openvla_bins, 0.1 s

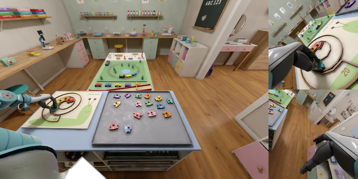R 521 224 9, 0 76 65, 49 -57 66, 96, tips 15 -12 123, 21 106 124, 4 106 125. L -554 116 611, 5 71 70, -20 69 -69, 4, tips 15 -37 124, 24 -55 125, 6 -56 125. Base. Head 29 41. Camera 528, 0 -76 -65

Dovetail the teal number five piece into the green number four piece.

128 128 128 128 128 128 255 128 128 128 128 128 128 128 128 128 128 129 129 124 126 130 0 128 128 128 128 128 128 128 128 128 128 128 128 128 128
